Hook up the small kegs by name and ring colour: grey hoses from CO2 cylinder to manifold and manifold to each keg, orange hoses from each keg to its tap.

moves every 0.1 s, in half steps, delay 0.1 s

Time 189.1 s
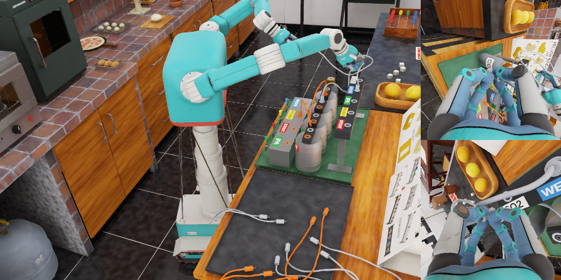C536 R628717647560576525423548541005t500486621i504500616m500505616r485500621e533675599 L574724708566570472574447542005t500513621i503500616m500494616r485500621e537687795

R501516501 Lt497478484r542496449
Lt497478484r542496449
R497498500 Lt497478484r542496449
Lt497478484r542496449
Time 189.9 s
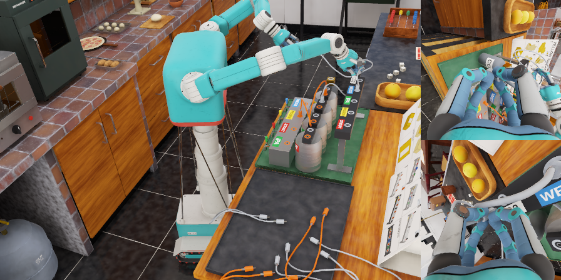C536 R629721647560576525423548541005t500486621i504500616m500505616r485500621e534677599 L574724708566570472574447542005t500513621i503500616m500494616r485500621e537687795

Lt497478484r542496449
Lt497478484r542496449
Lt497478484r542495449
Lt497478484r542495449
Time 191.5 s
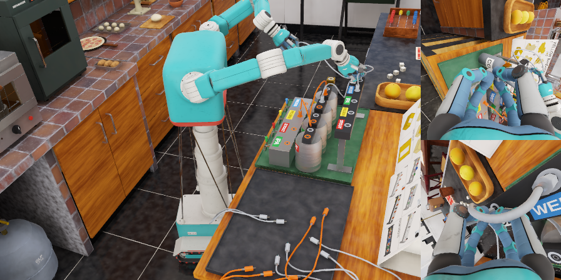C536 R630727645561575525423549541005t500486621i504500616m500505616r485500621e534679597 L573724708566570472574447542005t500513621i503500616m500494616r485500621e537686795

R499520499t500531474i471500471m500471470r541500459 Lt497478484r542495449
R499516499500500503500t500532473i470500469m500469468r542500457 Lt497478484r542495449
Lt497478484r542495449
R499516499 Lt497478484r542495450
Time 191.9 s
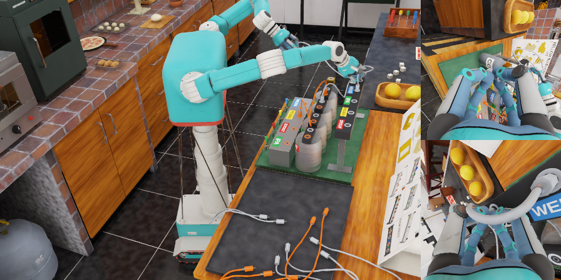C536 R630727645561575526423549542005t500487621i504500616m500505616r486500621e534679597 L573724708566570472574447542005t500513621i503500616m500494616r485500621e537686795

Lt497478484r542495450
Lt497478484r542495450
Lt497478484r542495450
R499518499 Lt497478484r542495450
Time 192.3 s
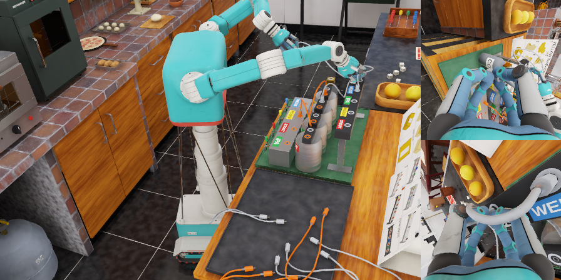C536 R630727645561575526423549542005t500487621i504500616m500505616r486500621e534679597 L573724708566570472574447542005t500513621i503500616m500494616r485500621e537687795

R499524499 Lt497478484r542495450
R499530499 Lt497478484r542495450
R500536497 Lt497478484r542495450
R501542499 Lt497478484r542495450
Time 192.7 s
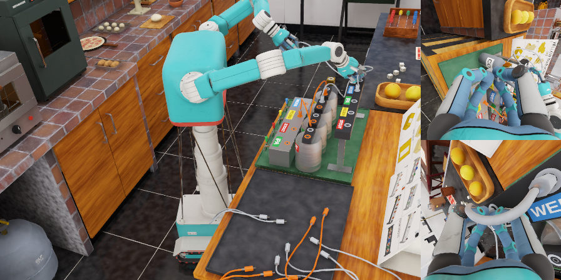C536 R630728645562574526424549542005t500487621i504500616m500505616r486500621e534680597 L573724708566570472574447542005t500513621i503500616m500494616r485500621e537686795

R501544499 Lt497478484r542495450
R499538499 Lt497478484r542495450
R499540499 Lt497478484r542495450
R499532499 Lt497478484r542495450
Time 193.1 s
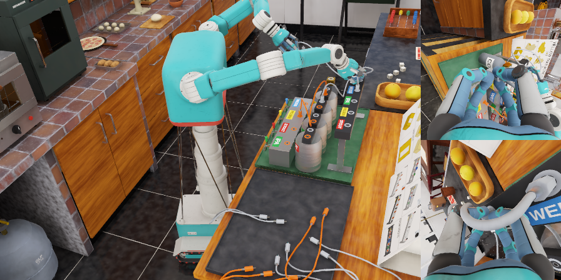C536 R630729644563573526424550542005t500487621i504500616m500505616r485500621e535680596 L573724708566570472574447542005t500513621i503500616m500494616r485500621e537686795

R499514499 Lt497478484r542495450
R499502501 Lt497478484r542495450
R499494501 Lt497478484r542495450
R497490500 Lt497478484r542495450
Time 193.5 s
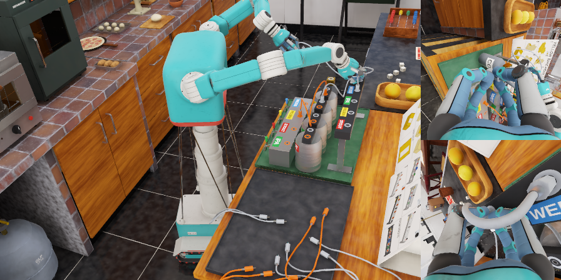C536 R630729644561575525423548541005t500487621i504500616m500505616r485500621e535680597 L573724708566570472574447542005t500513621i503500616m500494616r485500621e537687795

R497490500t500530475i472500471m500470470r541500459 Lt497478484r542495450
Rt500526481i476500479m500475478r537500469 Lt497478484r542495450
Rr537500468 Lt497478484r542495450
Rt500529477i473500473m500472472r540500462 Lt497478484r542495450
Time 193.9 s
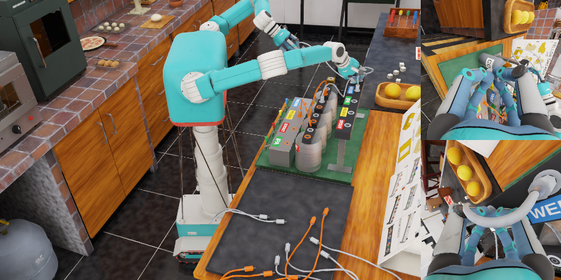C536 R630729644560576525422548541005t500487621i504500616m500505617r485500621e535680597 L574724708566570472574447542005t500513621i503500616m500494616r485500621e537686795

Rt500531473i470500468m500469467r542500456 Lt497478484r542495450
Lt497478484r542495450
Rt500529476i472500472m500471471r540500461 Lt497478484r542495450
R497490500t500517488i486500489m500485488r527500480 Lt497478483r542495450
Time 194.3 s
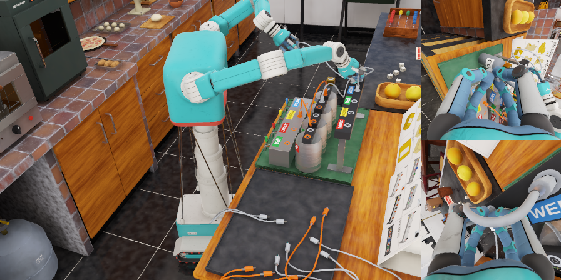C536 R630729644560576525422548541005t500487621i504500616m500505617r485500621e535680597 L574724708566570472574447542005t500513621i503500616m500494616r485500621e537686795

Rt500498499i509500503m500508503r502500497 Lt497478483r542495450
Rt500489502i520500507m500519507r490500502 Lt497478484r542495451
Rt500488503m500518506r489500502 Lt497478484r542495450
Rt500489502i514500504r489500502 Lt497478484r542495450
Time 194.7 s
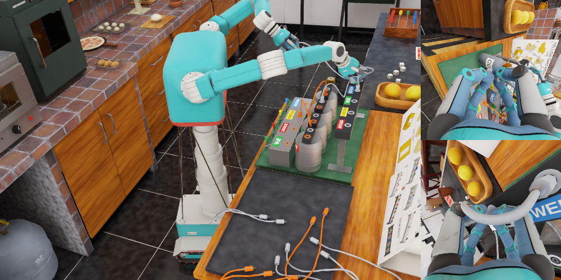C536 R630727645561575525423548541027t500478623i518500622m500518622r479500623e535679597 L574724708566570472574447542005t500513621i503500616m500494616r485500621e537686795

R497502500t500496501r495500501 Lt497478484r542495450
Rt500500499i503500501r499500500 Lt497478484r542495450
Rt500502500r501500500 Lt497478484r542495450
R497500500m500503501 Lt497478484r542495450
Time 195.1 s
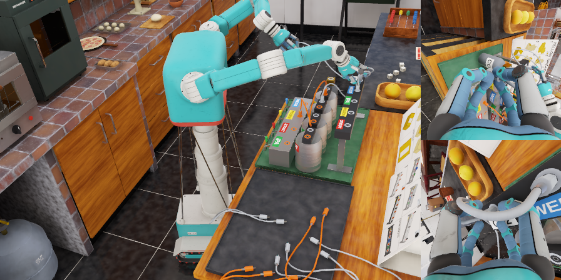C536 R630727645560576525423548541035t500474623i524500623m500523623r474500623e535679597 L574724708566570472574447542005t500513621i503500616m500494616r485500621e537686795

R497498500t500501500 Lt497478484r542495450
R497496500i501500500m500504501 Lt497478484r542495450
R491488498 Lt497478484r542495450
R478474491 Lt497478484r542495450
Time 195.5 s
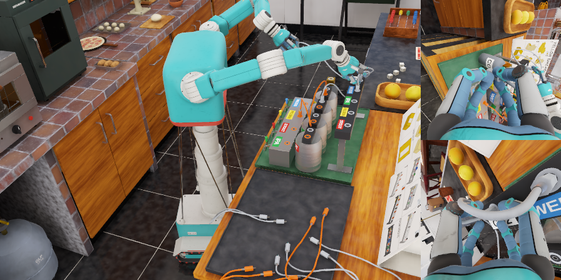C536 R629727644560576525422548541036t500475623i525500623m500525623r475500623e534679597 L574724708566570472574447542005t500513621i503500616m500494616r485500621e537687795

R462456485m500501500 Lt497478484r542495450
R449436479m500499500 Lt497478484r542495450
R439424475 Lt497478484r542495450
R435416474 Lt497478484r542495450
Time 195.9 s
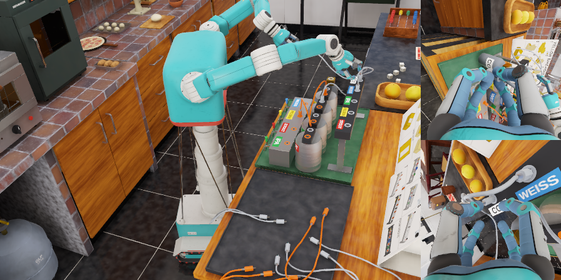C536 R621717641560576525423548541037t500475623i525500623m500526624r475500623e529672591 L574724708566570472574447542005t500513621i503500616m500494616r485500621e537686795

R434420466496496499500 Lt497478484r542495450
R437432450490490496500 Lt497478484r542495451
R443456431481482494500 L505494488t497478484r542495451
R452482412473472492500e447496437 L521488465t497478484r542495451
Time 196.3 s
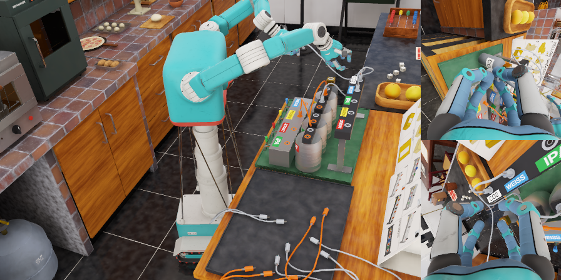C536 R607702631561576524422552535036t500475623i525500623m500525624r475500623e517662580 L574724708566570472574447542005t500513621i503500616m500494616r485500621e537686795

R460502400465466491500 L537482440501500501500t497478484r542495451
R464510396463466491500 L550476419501498501500t497478484r542495451
R466510397463466491500 L557474409501498501500t497478484r542495451
R464508399463464491500 L558472404501498501500t497478484r542495451e531486399
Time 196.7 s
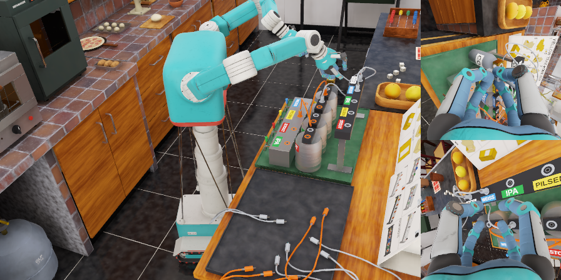C536 R598703607561577518422563495036t500475623i525500623m500525624r475500623e502664562 L585720690565571474574448542005t500513621i503500616m500494616r485500621e546686777

R461506399463464491500 L558472404501498501500t497478484r542495451
R463508397463464491500 L558478404501500501500t497478484r542495451
R463508397463464494500 L554500415501500501500t497478484r542495451
R464508399461464495500 L545538441t497478484r542495451
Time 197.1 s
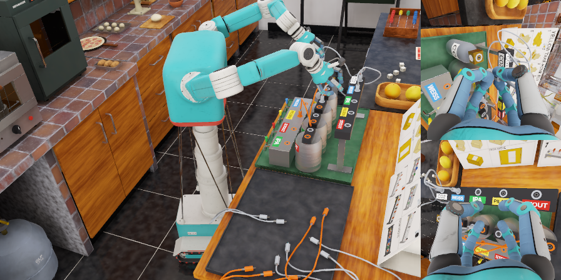C536 R590705584562578513433561458036t500475623i525500623m500525624r475500623e490670551 L598717670564573475575448542005t500513621i503500616m500494616r485500621e550685755

R465508404463464494500e450520472 L529560467t497478484r542495451
R465506410467466495500 L516556488t497478484r542495451
R470506422471470496500 L505536497500500500500t497478484r542495451
R478506438476478497500 L500516500t497478484r542495451
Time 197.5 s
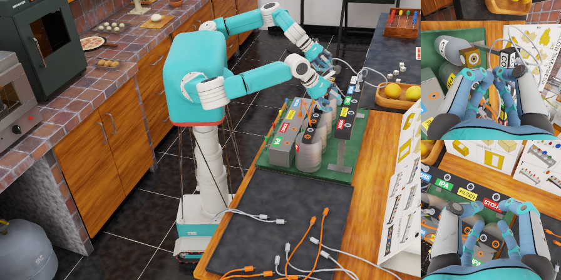C536 R583707566562578510447550431036t500475623i525500623m500525624r475500623e482674546 L602728665564573475575448542005t500513621i503500616m500494616r485500621e551690750

R486506458484486500500 Lt497478484r542495451
R492500482493494499500 Lt497478484r542495451
Lt497478484r542495451
Lt497478484r542495451
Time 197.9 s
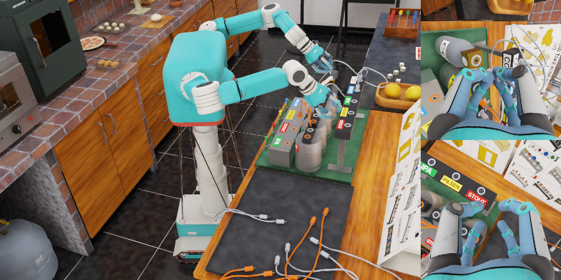C536 R581709558562578507454544422036t500475623i525500623m500525624r475500623e477677544 L603729665564573476575448542005t500513621i503500616m500494616r485500621e552692749

R499498501 Lt497478484r542495451
Lt497478484r542495451
R499498501 Lt497478484r542495451
R499498501 Lt497478484r542495451
Lt497478484r542495451
Lt497478484r542495451
R497498500 Lt497478484r542495451
Lt497478484r542495451
L499498501t497478484r542495451
L501510508504500496500t497478484r542495451
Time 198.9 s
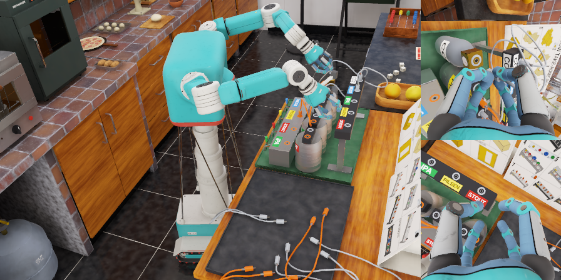C536 R581709559562578507454544422036t500475623i525500623m500525624r475500623e477677544 L602729665564573476575448542005t500513621i503500616m500494616r485500621e552692749

L502524515508500494500t497478484r542495451
L504524514507500495500t497478484r542495451
L502516507t497478484r542495451
L499510501t497478484r542495451
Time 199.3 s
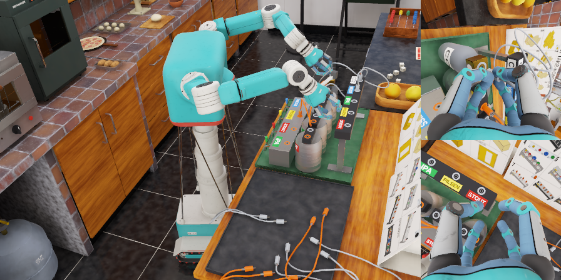C536 R581709559562578507454544422036t500475623i525500623m500525624r475500623e477677544 L603733668566572478573444540005t500513621i503500616m500494616r485500621e552693750

L497508500t497478484r542495451
L497508500t497478484r542495451
L497510500t497478484r542495451
L499514501t497478484r542495451
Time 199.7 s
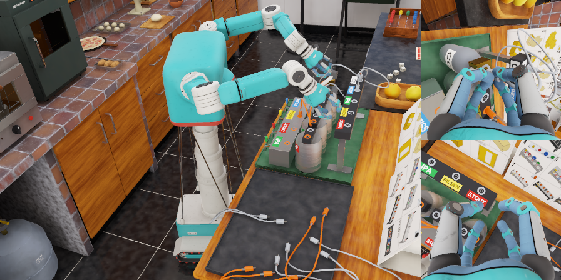C536 R581709558562578507454544422036t500475623i525500623m500525624r475500623e477677544 L603735668567571478573444539005t500513621i503500616m500494616r485500621e552695751

L500516500t497478484r542495451
L500516500t497478484r542495451
Lt497477484r542495451
Lt497477484r542495452
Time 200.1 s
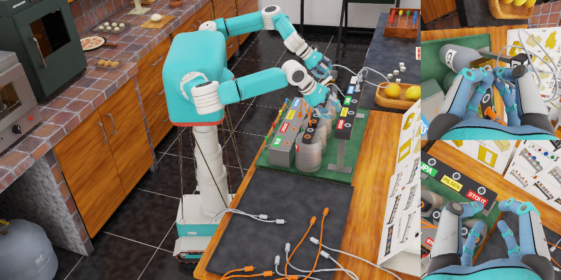C536 R581709559562578507454544422036t500475623i525500623m500525624r475500623e477677544 L603736668567571478572443540005t500513621i503500616m500494616r485500621e552695751

Lt497477484r542495452
Lt497477484r542495452
L500518500t497477484r542495452
L500524500t497477484r542495452
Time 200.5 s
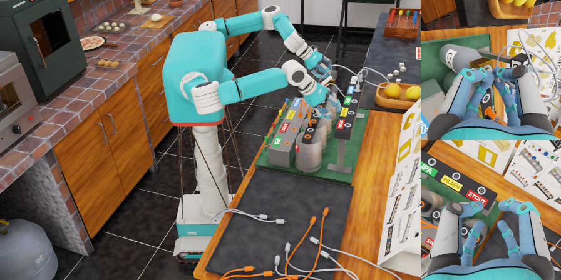C536 R581709559562578507454544422036t500475623i525500623m500525624r475500623e477677544 L603736668567571478572443540005t500513621i503500616m500494616r485500621e552695751

L501530501t497477484r542495452
L503534500t500471474r542500457
L503534500
hold
